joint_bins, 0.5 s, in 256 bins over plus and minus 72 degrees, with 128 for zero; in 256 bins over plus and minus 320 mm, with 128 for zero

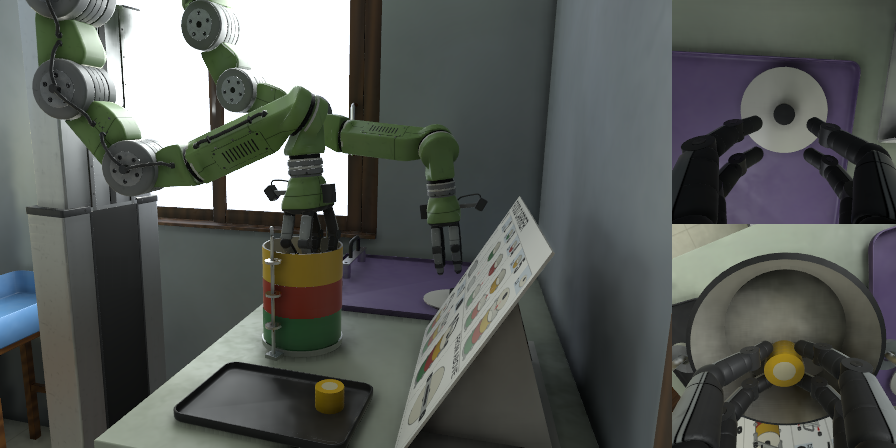R joints -15 -2 30 86 123 141 58, 493 -95 150, 10 -2 -100, 13 99 -1, 21, tips 19 -18 146, 18 19 147, -18 18 146, -18 -17 146. L joints 1 29 30 25 152 90 -109, 667 217 91, 15 2 -99, 15 -99 0, 44, tips 18 30 146, 18 -30 147, -18 -30 146, -18 30 147. Torso joints 821. Base. Camera 878 -874 384, -40 90 -19, 91 40 1

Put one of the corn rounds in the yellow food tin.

128 128 128 128 128 128 128 61 128 124 128 128 132 129 128 132 129 128 124 129 128 128 128 128 128 128 128 90 128 128 128 128 128 128 128 128 128 128 128 128 128 128 128 128
